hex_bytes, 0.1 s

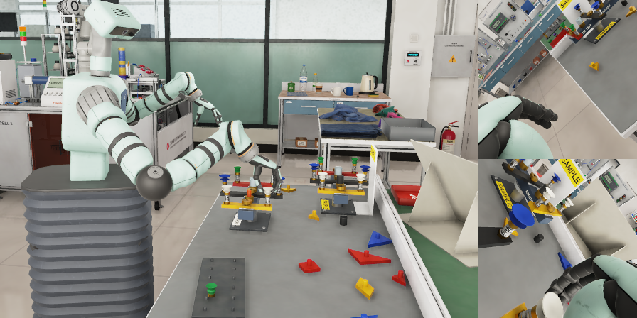R 91 431 1434, 9 99 -8, 98 -7 21, 19, tips 12 21 103, 20 54 105, 6 52 105. L -130 343 2097, 0 100 0, -100 0 4, 81, tips 13 10 103, 18 -89 104, 3 -90 105. Base. Camera 1382, 0 23 97, 100 -1 0

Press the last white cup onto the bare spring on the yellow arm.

7CF7F378D8008027E16F28007978097FF865800800846802800800800800800800000800800800800800800800800800800800800
